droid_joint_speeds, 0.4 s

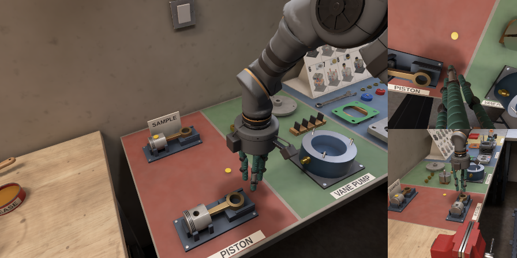R joints 90 -93 51 93 -11 42 -68, 470 -138 51, 0 0 -100, 86 -50 0, 30. Torso joints 823. Camera 115 137 578, 75 -26 -61, -40 -91 -11

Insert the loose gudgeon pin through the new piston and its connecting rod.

[0.00, 0.00, 0.05, -0.01, 0.01, -0.05, 0.01, 0.77, 0.000]
